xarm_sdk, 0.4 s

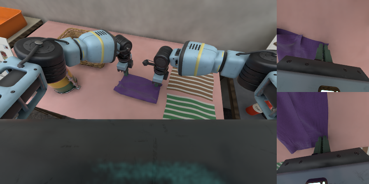R 516 -108 813, 0 0 -100, 95 -30 0, 4. L 596 77 814, 0 1 -100, 96 -30 0, 4. Base. Head 0 60. Camera 151 0 1353, 50 0 -87, 0 -100 0
right.set_servo_cartesian([515.7, -107.8, 813.4, -180.0, -0.2, 72.5])
right.set_gripper_position(28)
left.set_servo_cartesian([596.4, 77.3, 813.5, -179.8, -0.4, 72.8])
left.set_gripper_position(31)
base.move(0.0, 0.0, 0.0)
head.move(0.1, 60.1)

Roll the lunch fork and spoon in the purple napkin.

right.set_servo_cartesian([515.6, -107.7, 812.6, -179.9, -0.2, 72.5])
right.set_gripper_position(5)
left.set_servo_cartesian([592.6, 79.1, 818.1, -179.8, -0.4, 72.8])
left.set_gripper_position(170)
base.move(0.0, 0.1, 0.0)
